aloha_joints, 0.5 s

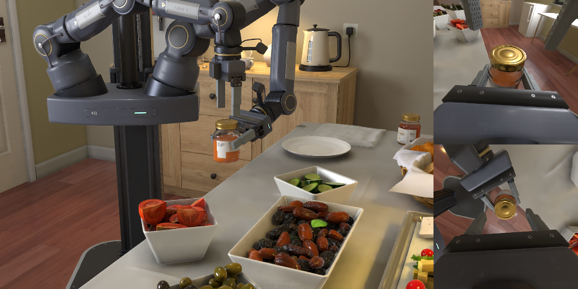R joints -59 85 -12 31 1 82 126, 408 316 185, 0 -1 -100, 94 35 0, 88. L joints 61 48 7 110 67 60 11, 411 309 97, 64 -71 -30, -75 -67 0, 67. Torso joints 535. Camera 1684 276 472, -96 1 -29, 1 100 -1
[1.065, 0.832, 0.119, 1.925, 1.171, 1.040, 0.189, 0.61, -1.031, 1.478, -0.208, 0.533, 0.012, 1.431, 2.194, 0.80, 0.535]

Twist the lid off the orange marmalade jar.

[1.065, 0.831, 0.119, 1.925, 1.171, 1.042, 0.190, 0.51, -1.031, 1.480, -0.210, 0.615, 0.010, 1.340, 2.193, 0.68, 0.535]
